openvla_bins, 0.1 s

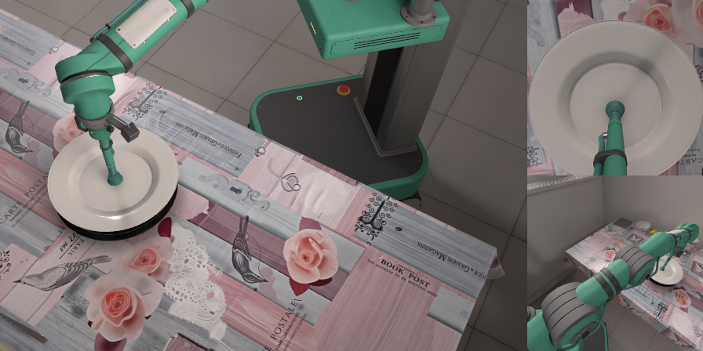R -314 8 1297, -3 56 83, -45 73 -52, 0. Camera 1908, 3 -56 -83

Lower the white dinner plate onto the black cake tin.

128 132 133 128 128 128 0
